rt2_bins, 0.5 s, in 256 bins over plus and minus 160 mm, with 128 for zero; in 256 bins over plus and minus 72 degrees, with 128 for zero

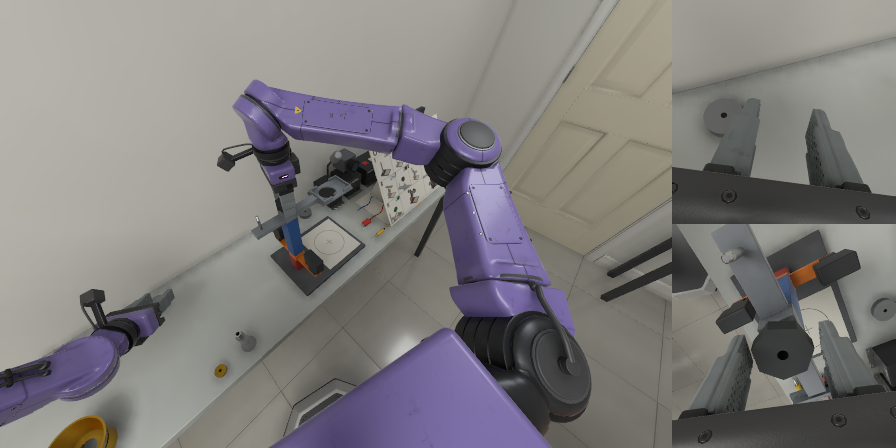R 520 -116 296, 0 0 -100, 100 0 0, 58. L 534 245 118, 79 -22 -57, -26 -96 0, 41. Base. Camera 119 -37 663, 58 -31 -75, -48 -88 0

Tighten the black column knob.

0 128 128 128 128 128 125 164 128 128 128 128 128 128 145 128 128 128
